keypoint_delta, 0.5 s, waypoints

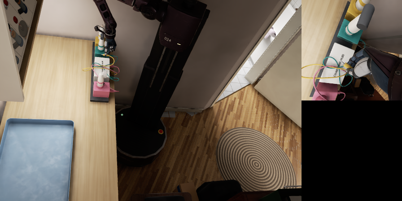R -2 1128 1202, -6 72 -69, 27 68 68, 6, tips 13 31 104, 20 50 105, 6 50 104, -8 36 47, -18 35 43. Base. Camera 1290, 19 77 61, 97 -24 0

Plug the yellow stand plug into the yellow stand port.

R572541587509505504495497496t501517493i498490496m499490495r500499500l500500500 B500500500
